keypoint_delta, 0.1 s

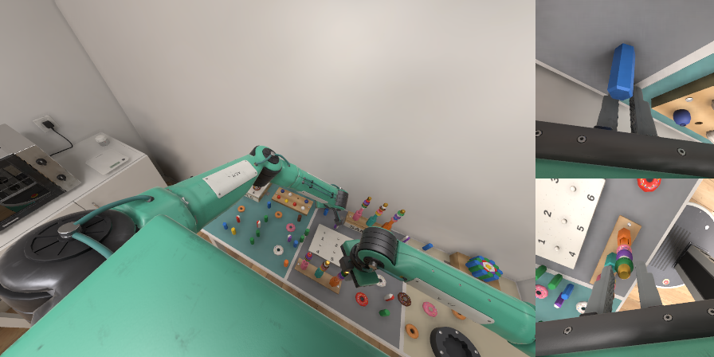R 248 620 156, -1 100 0, 12 1 -99, 25. L 275 774 512, -2 88 47, -100 0 -5, 13. Base. Camera 791, 0 75 67, 100 0 0

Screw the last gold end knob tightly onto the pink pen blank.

R505491501 L500485499506500500494500501 B500500500
